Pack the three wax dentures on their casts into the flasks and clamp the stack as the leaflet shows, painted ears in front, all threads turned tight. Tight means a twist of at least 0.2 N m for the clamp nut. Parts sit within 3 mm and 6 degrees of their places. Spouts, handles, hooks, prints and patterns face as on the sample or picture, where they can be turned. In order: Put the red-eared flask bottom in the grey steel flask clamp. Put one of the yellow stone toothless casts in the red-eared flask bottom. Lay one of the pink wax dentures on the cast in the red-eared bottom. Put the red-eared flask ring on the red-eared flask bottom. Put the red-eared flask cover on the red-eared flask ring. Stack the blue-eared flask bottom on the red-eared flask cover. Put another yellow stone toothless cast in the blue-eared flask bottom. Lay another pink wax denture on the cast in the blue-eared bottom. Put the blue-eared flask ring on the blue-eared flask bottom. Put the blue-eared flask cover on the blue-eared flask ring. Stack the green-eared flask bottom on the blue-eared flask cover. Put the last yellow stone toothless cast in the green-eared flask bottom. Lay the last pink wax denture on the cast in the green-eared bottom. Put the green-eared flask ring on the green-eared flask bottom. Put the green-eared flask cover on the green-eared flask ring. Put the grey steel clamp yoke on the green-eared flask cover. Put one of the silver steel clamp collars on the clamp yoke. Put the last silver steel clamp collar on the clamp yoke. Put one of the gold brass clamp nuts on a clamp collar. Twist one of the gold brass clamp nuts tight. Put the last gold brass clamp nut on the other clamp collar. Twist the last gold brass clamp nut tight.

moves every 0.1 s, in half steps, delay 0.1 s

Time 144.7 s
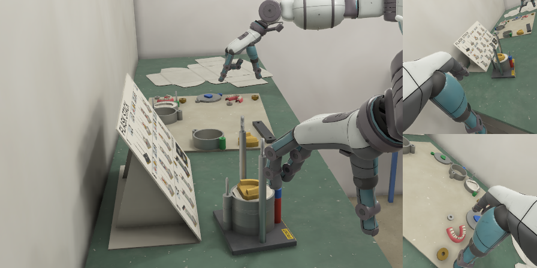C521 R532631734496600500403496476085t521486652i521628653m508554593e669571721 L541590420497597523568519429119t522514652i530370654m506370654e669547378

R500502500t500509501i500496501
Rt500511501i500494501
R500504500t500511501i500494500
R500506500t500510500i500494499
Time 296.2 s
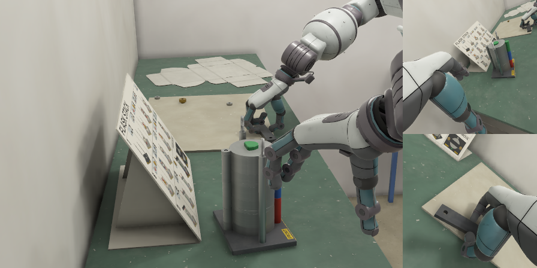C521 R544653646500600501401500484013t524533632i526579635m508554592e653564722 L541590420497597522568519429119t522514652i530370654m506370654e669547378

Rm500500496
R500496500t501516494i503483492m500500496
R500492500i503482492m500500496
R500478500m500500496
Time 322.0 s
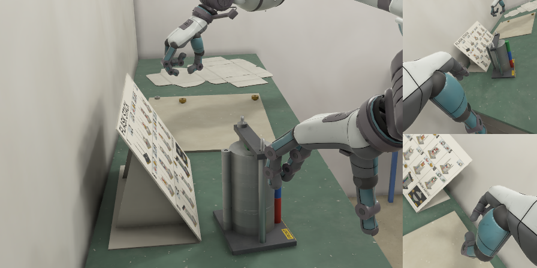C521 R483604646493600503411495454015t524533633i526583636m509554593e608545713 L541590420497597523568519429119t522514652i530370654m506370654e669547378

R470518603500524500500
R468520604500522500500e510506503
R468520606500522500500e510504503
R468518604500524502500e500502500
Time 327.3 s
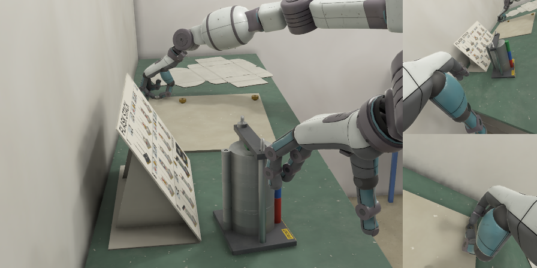C521 R455653747497600501402497517005t525539632i527574635m509554584e580571697 L541590420497597523568519429119t522514652i530370654m506370654e669548378

R500500500
R500496500m500501497
R500486500
R500470500
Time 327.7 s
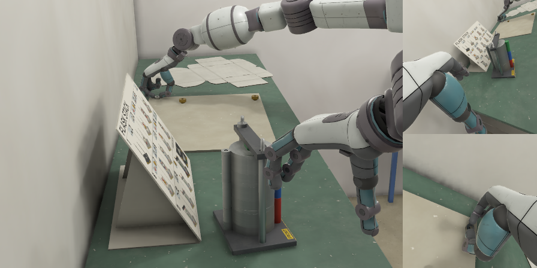C521 R455652747497600501402497517005t525539632i527573635m509555579e581570697 L541590420497597523568519429119t522514652i530370654m506370654e669548378

R500456500
R500456500
R502468500
R500484500
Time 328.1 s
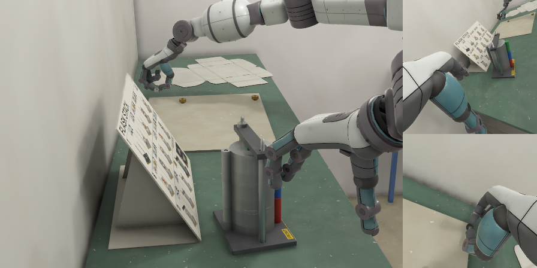C521 R455644747497600501402496518005t524539633i527573635m509555579e583566699 L542590420497597523568519429119t522514652i530370654m506370654e669548378

hold
hold
hold
R500486500
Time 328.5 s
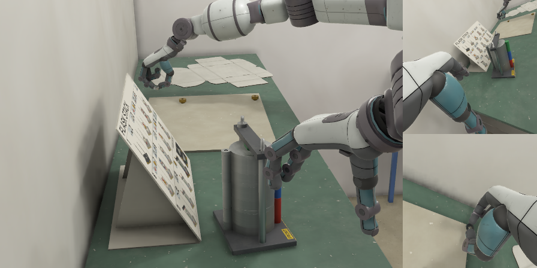C521 R455643748497600501402497518005t524539633i527573635m509555579e583565699 L541590420497597522568519429119t522514652i530370654m506370654e669548378

R502468496
R506444483e524458520
R511428465e541442526
R518428436500502500500t500505499i500495499m500501500
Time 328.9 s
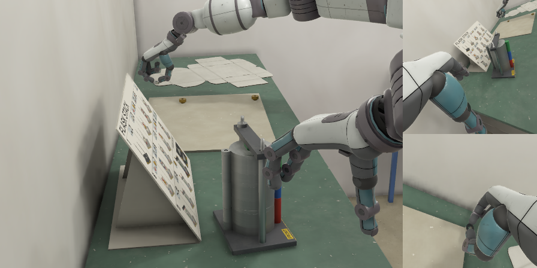C521 R455635745497600501402496518005t524539633i527573635m509555579e586561701 L541590420497597523568519429119t522514652i530370654m506370654e669548378

R526440413t501506498i501494498
R530460401t501507497i501493497
R530468395498502500500t501508496i501492496
R530476393498504498500t501509496i502491496e542478520
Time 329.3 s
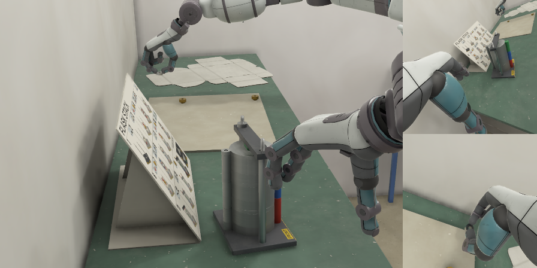C521 R461624727496600502402496519005t524539633i527573635m509556579e598551709 L542590420497597523568519429119t522514652i530370654m506370654e669547378

R529480391t501510496i502490495e536482515
R529480391498502498500e525490512
R531480390498504498500t501512496i502489495e521492506
R531480390500504498500t501512495e513492505
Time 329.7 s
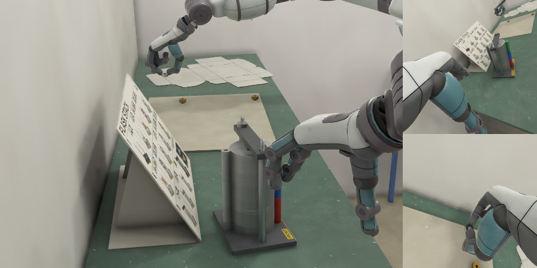C521 R467619704496600501402496522005t524539633i527573636m509556579e606548712 L541590420497597523568519429119t522514652i530370654m506370654e669548378

R531482390500504498500e506492501
R530480393498504498500e500486498
R530480393498504498500
R529480391500504498500
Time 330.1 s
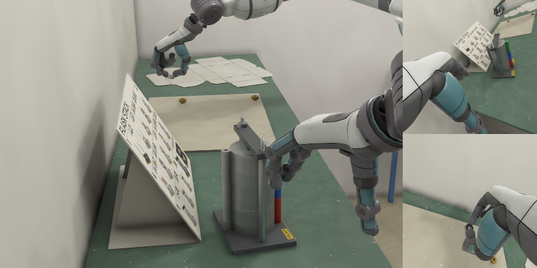C521 R473615681496600501403496525005t524539634i528573636m509556579e608546713 L541590420497597522568519429119t522514652i530370654m506370654e669548378

R529482391500504498500
R529480391500504500500e479480488
R529480391500504500500e470474483
R530478393500504498500e466478481
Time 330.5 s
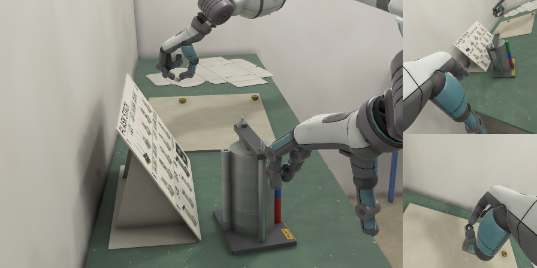C521 R480611657496600502404495528005t524539634i528573636m509556579e605543711 L541590420497597522568519429119t522514652i530370654m506370654e669548378

R530480393498504498500e459478476
R532484392498504498500e455472470
R531482390500504498500
R531480390500504498500
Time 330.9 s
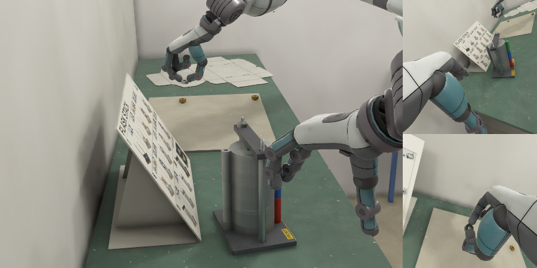C521 R486607635496600501405496531005t524539634i528573636m509556579e597538707 L541590420497597522568519429119t522514652i530370654m506370654e669548378

R529478391500504498500e444468457
R530480393500504498500e441460450
R530480393500504500500e438464444
R531480390500504500500e438464440
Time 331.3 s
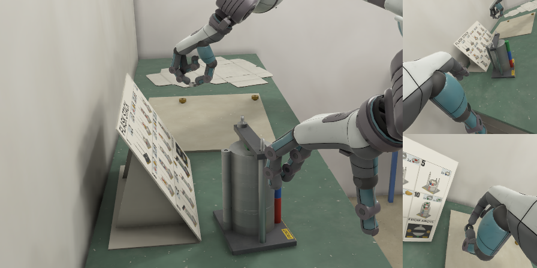C521 R493602611497600501406496535005t524539634i528573636m509556579e585531698 L541590420497597522568519429119t522514652i530370654m506370654e669548378

R531482390500504498500e435466432
R530480393500504498500e436464426
R530480393500504498500e438466422
R530480393500504500500e439468416
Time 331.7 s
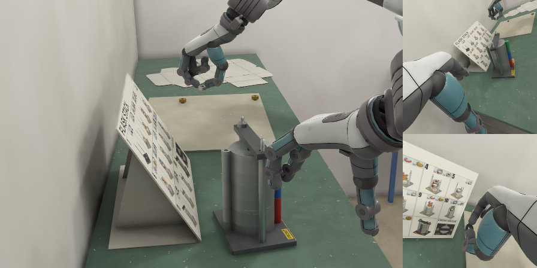C521 R499598588497600502407496538005t524539634i528573636m509556579e572524684 L541590420497597522568518429119t522514652i530370654m506370654e669547378

R531480390500504500500e441470409
R532480392500504498500e447468407
R530480393500504498500e450468402
R530480393500506500500e454470400
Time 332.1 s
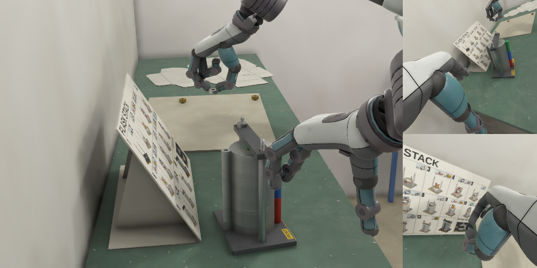C521 R505594565497600502409497541005t524539634i528573636m509556579e560517665 L541590420497597522568518429119t522514652i530370654m506370654e669548378

R529480391e458474396
R531482390500504500500e461480393
R531482390500504498500e467480393
R532486392500504498500e473482390
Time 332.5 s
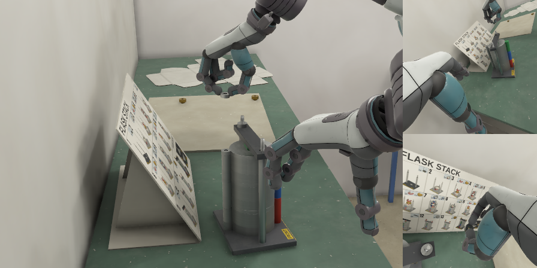C521 R512589542497600502410496544005t524539634i528573636m509556579e551511643 L541590420497597522568518429119t522514652i530370654m506370654e669547378

R529486391e477488390
R529490391500502500500e481492389
R531494390e487492387
R531498390498502500500e491498388
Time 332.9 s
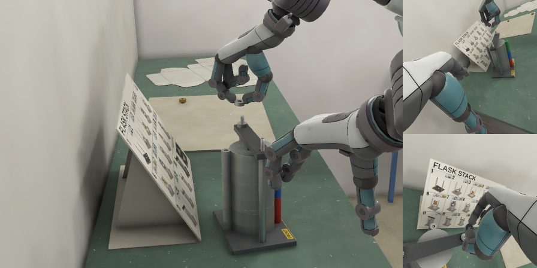C521 R518587519498600502411497546005t524539634i528573636m509556579e546508620 L541590420497597522568518429119t522514652i530370654m506370654e669548378

R532502392e495502390
R528512401e498508398
R524520415
R515528446
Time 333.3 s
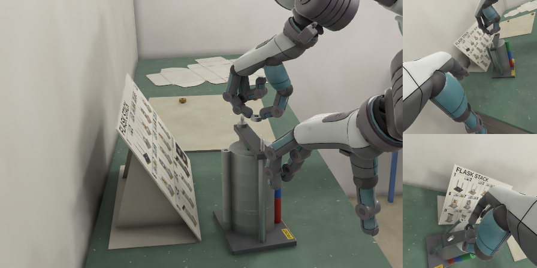C521 R525588496498600502412497547005t524539634i528573636m509556579e545508596 L541590420497597522568519429119t522514652i530370654m506370654e669547378

R508526475
R501518494
Rt502508497i501492496
Rt501505498i500495497m500500499
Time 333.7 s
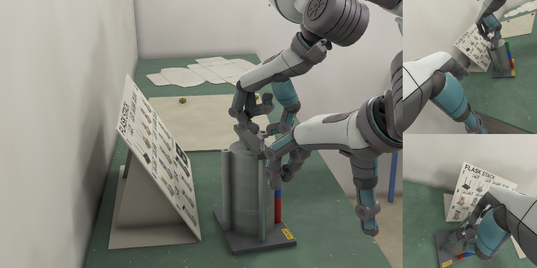C521 R526593491498600502412497546005t524539634i528573636m509556579e544512588 L541590420497597522568519429119t522514652i530370654m506370654e669547378

R500498500500502500500
hold
hold
R498506504493500493500
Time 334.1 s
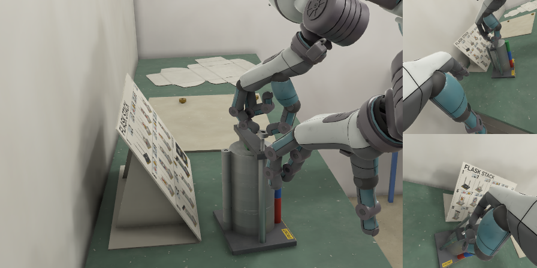C521 R526593491498600502412497547005t525539634i527572636m509556578e544512588 L541590420497597523568519429119t522514652i530370654m506370654e669547378

R497512506489500487500
R497518506491500489500t501506497m500500501
R498518504
R500520500
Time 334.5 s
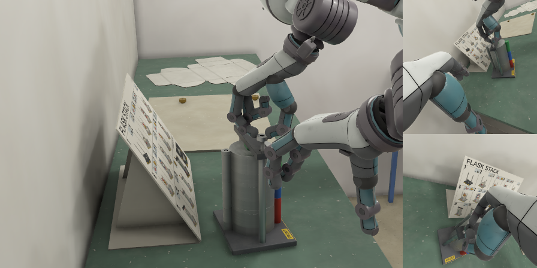C521 R526596492504600496412506547005t525539634i527572636m509556578e542516592 L541590420497597522568519429119t522514652i530370654m506370654e669547378

R502524498
R500522498e498508496
R498516500e500502496
R500508500
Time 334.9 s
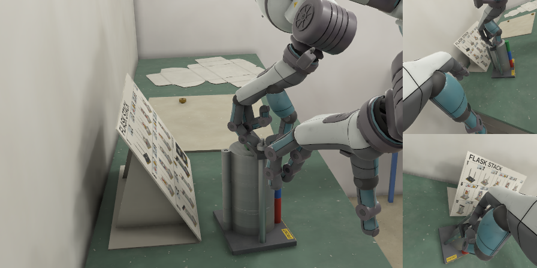C521 R526600492504600496412506547005t525539634i527573636m509556579e541518592 L541590420497597523568519429119t522514652i530370654m506370654e669547378

hold
R500502500500500498500
hold
hold
